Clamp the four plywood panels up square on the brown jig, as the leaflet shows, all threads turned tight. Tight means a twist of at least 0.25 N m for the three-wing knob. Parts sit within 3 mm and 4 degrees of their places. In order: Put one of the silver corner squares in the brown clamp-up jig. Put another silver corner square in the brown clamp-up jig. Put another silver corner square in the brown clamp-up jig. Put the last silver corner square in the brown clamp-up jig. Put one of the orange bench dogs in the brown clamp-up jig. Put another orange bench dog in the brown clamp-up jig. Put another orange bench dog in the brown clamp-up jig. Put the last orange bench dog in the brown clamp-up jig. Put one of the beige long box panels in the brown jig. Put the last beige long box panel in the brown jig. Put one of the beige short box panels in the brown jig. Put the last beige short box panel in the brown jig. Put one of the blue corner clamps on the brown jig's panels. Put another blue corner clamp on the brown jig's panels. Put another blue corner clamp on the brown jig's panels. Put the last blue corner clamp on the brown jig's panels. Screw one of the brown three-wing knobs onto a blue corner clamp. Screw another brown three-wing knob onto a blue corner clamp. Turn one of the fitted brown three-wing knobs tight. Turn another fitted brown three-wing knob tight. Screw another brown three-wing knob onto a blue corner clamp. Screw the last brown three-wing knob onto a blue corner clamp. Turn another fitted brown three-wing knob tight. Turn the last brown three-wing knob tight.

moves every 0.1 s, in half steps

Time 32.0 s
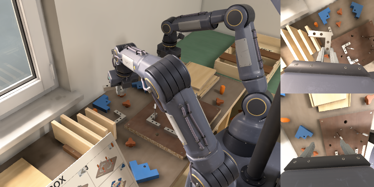C537 R535681544500600500576500435087e595595500 L481667479488594532593500536017e518591391

L586466538500516500500
L586470538500518500500
L590476536500520500500
L589490531501524498500
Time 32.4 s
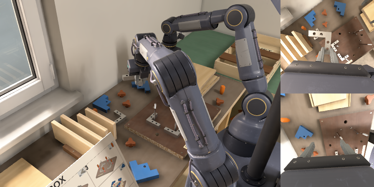C537 R535681544500600500576500435087e595595500 L503661489493594533598500521017e522589394

L591502527503530500500
L594514524502532501500
L598520522500536500500
L595522520501536498500
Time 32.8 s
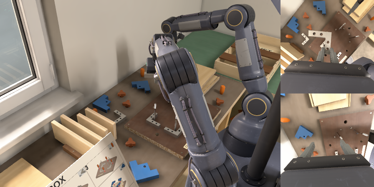C537 R536681544500600500576500435087e595595500 L524665495502594534600500495017e524589398

L593522519501536498500
L592522520500534500500
L592522520500534500500
L593522519500536500500
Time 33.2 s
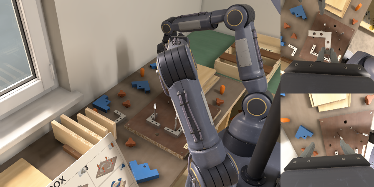C537 R536681544500600500576500435087e595595500 L545670500511594532595500468017e525591406

L593522519500536500500
L592522520503534500500
L586530518503532500500
L572552513500528500500
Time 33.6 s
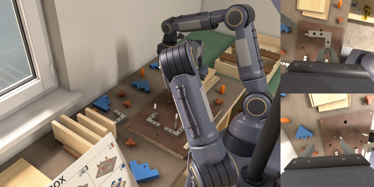C537 R536681545500600500576500435087e595595500 L564677504519594528584500445017e528595416

L551572508500520500500
L525586503501510498500
L506590499
L500594497
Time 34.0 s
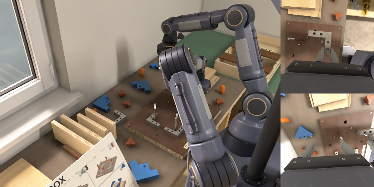C537 R535681545500600500576500435087e595595500 L569697505521594527580499440017e529601427

L501590496
L501580496
L500564497
L500548497
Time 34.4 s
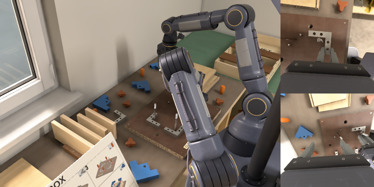C537 R536681545500600500576500435087e595595500 L569712505521594527580499440017e529608435

L500530497
L500512497
hold
L501498498
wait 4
R498498496
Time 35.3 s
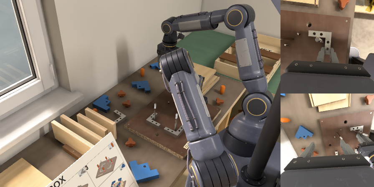C537 R536681545500600500576500435087e595595500 L569717505521594527580499440017e530610437

hold
hold
hold
hold
L500502497
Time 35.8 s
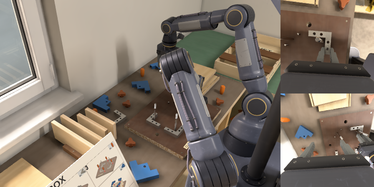C537 R535681544500600500576500435087e594595500 L569717505521594527580499440017e530610437

L500506497502502501500
L500508497
L500508497
L500506497
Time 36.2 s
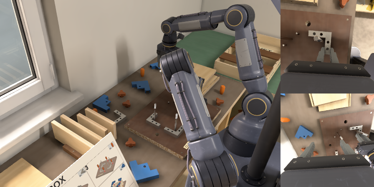C537 R535681544500600500576500435087e594595500 L569719505521594527579500439017e530610438

L501506498
L500508497
L500508497
L500508497
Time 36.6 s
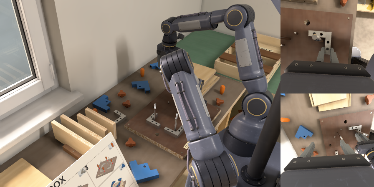C537 R535681544500600500576500435087e594595500 L569721505521594527579500439017e530611438

L500506497
hold
hold
L500498497
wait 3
L501498498500500500513
hold
hold
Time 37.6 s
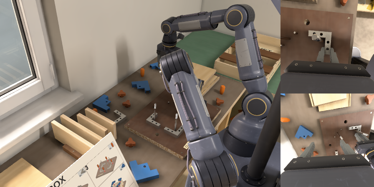C537 R535681544500600500576500435087e594595500 L569721505521594527579500439017e530612439

hold
hold
hold
L500496497
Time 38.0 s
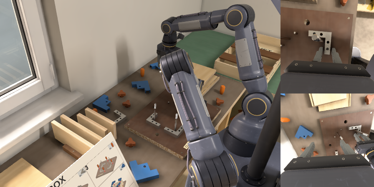C537 R535681544500600500576500435087e594595500 L569721505521594527579500439030e530612439

L500482497
L500464497
R488504489499500502500 L495438494
R473514480498500503500 L487416491
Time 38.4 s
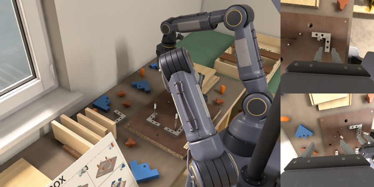C537 R533682543499600499576500435087e594595500 L568711504521594527579500439030e529608435

R452524470495500504500 L474412481498500503500
R438530462495500504500 L461420472495500504500
R431534459495500506500 L448430462495500504500
R428536457495500506500 L436440453494500505500
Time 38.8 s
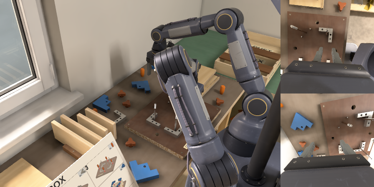C537 R522688537496600496576500435087e586599501 L560696499519595525580500439030e525600422

R428538457494500505500 L427458447492500507500
R429536458492500507500 L423470446491500506500
R428536457492500507500 L420478444491500506500
R429536455495500506500 L421484442492500507500
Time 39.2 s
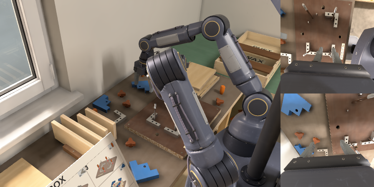C537 R505697527492599490576499435087e574606502 L543688488514597519579500439030e519595408

R430536456495502506500 L421490442491500508500
R428536457492500507500 L418488442490500507500
R429536458492500507500 L420488444491500506500
R434536459494500508500 L420488444491500506500
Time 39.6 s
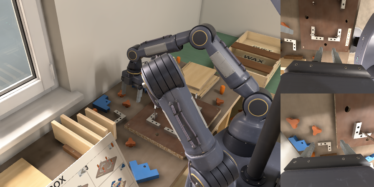C537 R490705518488598485575499434087e563614501 L525686475509599513579500439030e516593397

R442530465495500506500 L421488442491500508500
R448526469496500505500 L418488442491500508500
R464518478498500503500 L421488445491500506500
R478512486498500503500 L421488445491500506500
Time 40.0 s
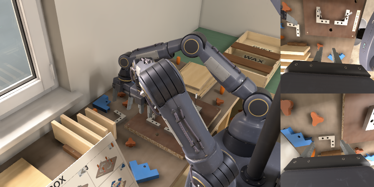C537 R478712511485597482575500434087e555622499 L505683461504600506579500439030e514592388

R490504493 L429488448492500507500
L440490456492500507500
R501498498 L456492468494500505500
L471496479
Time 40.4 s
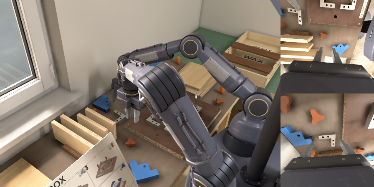C537 R477712511484597482575500434087e555623499 L494681453501600501579500439030e514592383

L485496489499500502500
hold
hold
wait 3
R503498500 L503500500
